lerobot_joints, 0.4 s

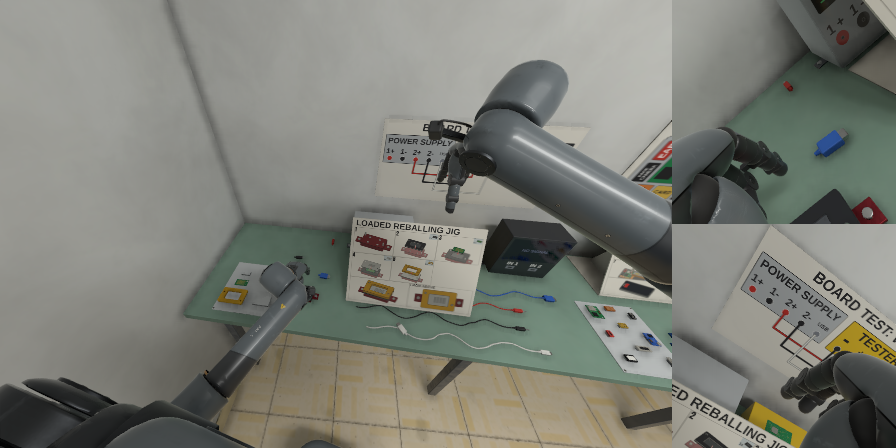R joints 71 52 -45 113 57 -97 66, 597 -88 475, 0 0 -100, 100 0 0, 96, tips 17 -13 122, 29 106 124, 6 107 125, -18 107 121. L joints -4 19 -16 102 -4 -59 30, 531 274 61, 3 4 -100, -99 -14 -3, 70, tips 17 13 122, 29 -105 124, 6 -44 80, -13 -40 67. Torso joints 739. Base. Camera 131 24 742, 72 22 -66, 29 -96 0
{"right_j1.pos": 70.5, "right_j2.pos": 52.0, "right_j3.pos": -45.3, "right_j4.pos": 113.5, "right_j5.pos": 57.2, "right_j6.pos": -96.8, "right_j7.pos": 65.6, "right_grip.pos": 100, "right_thumb_x.pos": 16.9, "right_thumb_y.pos": -12.7, "right_thumb_z.pos": 121.9, "right_index_x.pos": 29.1, "right_index_y.pos": 105.9, "right_index_z.pos": 123.5, "right_middle_x.pos": 5.6, "right_middle_y.pos": 107.0, "right_middle_z.pos": 124.6, "right_ring_x.pos": -18.0, "right_ring_y.pos": 106.8, "right_ring_z.pos": 121.1, "left_j1.pos": -4.3, "left_j2.pos": 18.7, "left_j3.pos": -16.1, "left_j4.pos": 102.1, "left_j5.pos": -3.6, "left_j6.pos": -58.8, "left_j7.pos": 30.4, "left_grip.pos": 73, "left_thumb_x.pos": 16.7, "left_thumb_y.pos": 12.6, "left_thumb_z.pos": 122.0, "left_index_x.pos": 28.9, "left_index_y.pos": -104.7, "left_index_z.pos": 123.6, "left_middle_x.pos": 5.6, "left_middle_y.pos": -43.7, "left_middle_z.pos": 79.6, "left_ring_x.pos": -13.1, "left_ring_y.pos": -40.4, "left_ring_z.pos": 66.6, "t1.pos": 738.6, "forward.pos": 0.0, "left.pos": 0.0, "turn_left.pos": 0.0}

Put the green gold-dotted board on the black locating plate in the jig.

{"right_j1.pos": 70.5, "right_j2.pos": 52.0, "right_j3.pos": -45.3, "right_j4.pos": 113.5, "right_j5.pos": 57.2, "right_j6.pos": -96.8, "right_j7.pos": 65.6, "right_grip.pos": 100, "right_thumb_x.pos": 16.8, "right_thumb_y.pos": -12.7, "right_thumb_z.pos": 121.9, "right_index_x.pos": 29.1, "right_index_y.pos": 105.9, "right_index_z.pos": 123.5, "right_middle_x.pos": 5.6, "right_middle_y.pos": 107.0, "right_middle_z.pos": 124.6, "right_ring_x.pos": -18.0, "right_ring_y.pos": 106.8, "right_ring_z.pos": 121.1, "left_j1.pos": -4.5, "left_j2.pos": 16.1, "left_j3.pos": -13.6, "left_j4.pos": 101.3, "left_j5.pos": -8.8, "left_j6.pos": -61.3, "left_j7.pos": 36.1, "left_grip.pos": 55, "left_thumb_x.pos": 16.6, "left_thumb_y.pos": 2.0, "left_thumb_z.pos": 123.8, "left_index_x.pos": 27.3, "left_index_y.pos": -88.3, "left_index_z.pos": 123.3, "left_middle_x.pos": 5.6, "left_middle_y.pos": -43.4, "left_middle_z.pos": 75.7, "left_ring_x.pos": -13.2, "left_ring_y.pos": -40.2, "left_ring_z.pos": 66.1, "t1.pos": 738.6, "forward.pos": 0.0, "left.pos": 0.0, "turn_left.pos": 0.0}
